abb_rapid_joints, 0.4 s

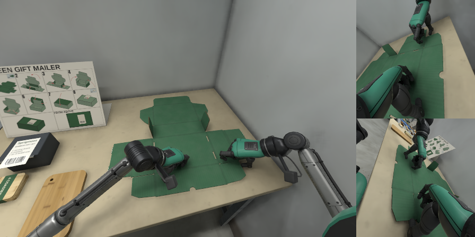R joints -14 30 19 120 72 -82 -61, 358 -279 9, 12 8 -99, 45 88 12, 36, tips 14 10 111, 16 79 109, 6 44 74, -10 40 66, -22 39 60. L joints 29 25 -54 115 36 -69 8, 361 -59 1, -7 -5 -100, -57 82 0, 32, tips 15 -14 108, 16 -78 109, 6 -44 74, -10 -40 66, -21 -39 60. Torso joints 292. Base. Head -10 38. Camera 116 -16 504, 72 -13 -68, -17 -99 1
T_ROB_R: MoveAbsJ [-13.7,29.7,19.4,119.7,71.7,-81.9,-61.2], vmax, fine, tool0;
T_ROB_R: g_MoveTo 36.4;
T_ROB_R: Set_thumb [13.9,9.9,110.8];
T_ROB_R: Set_index [15.6,79.2,108.7];
T_ROB_R: Set_middle [6.1,43.6,73.9];
T_ROB_R: Set_ring [-9.6,40.4,66.0];
T_ROB_R: Set_little [-21.7,38.6,59.7];
T_ROB_L: MoveAbsJ [28.8,24.6,-54.0,115.0,35.7,-69.4,8.4], vmax, fine, tool0;
T_ROB_L: g_MoveTo 31.6;
T_ROB_L: Set_thumb [15.3,-14.1,107.7];
T_ROB_L: Set_index [15.9,-77.8,109.1];
T_ROB_L: Set_middle [6.1,-43.6,74.4];
T_ROB_L: Set_ring [-9.7,-39.9,66.2];
T_ROB_L: Set_little [-21.4,-39.2,59.7];
Set_torso [292.5];
Set_base [0.0,0.0,0.0];
Set_head [-9.9,38.4];

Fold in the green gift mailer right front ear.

T_ROB_R: MoveAbsJ [-9.6,29.6,15.9,127.3,68.6,-84.9,-46.7], vmax, fine, tool0;
T_ROB_R: g_MoveTo 20.7;
T_ROB_R: Set_thumb [20.3,17.9,107.1];
T_ROB_R: Set_index [15.4,79.3,108.7];
T_ROB_R: Set_middle [6.1,43.6,74.0];
T_ROB_R: Set_ring [-9.7,40.4,66.1];
T_ROB_R: Set_little [-21.5,38.6,59.7];
T_ROB_L: MoveAbsJ [27.9,25.0,-54.2,113.5,35.9,-67.4,7.4], vmax, fine, tool0;
T_ROB_L: g_MoveTo 36.2;
T_ROB_L: Set_thumb [15.1,-11.0,111.4];
T_ROB_L: Set_index [14.7,-81.0,110.0];
T_ROB_L: Set_middle [6.1,-43.6,74.5];
T_ROB_L: Set_little [-21.3,-39.3,59.8];
Set_head [-10.0,38.3];
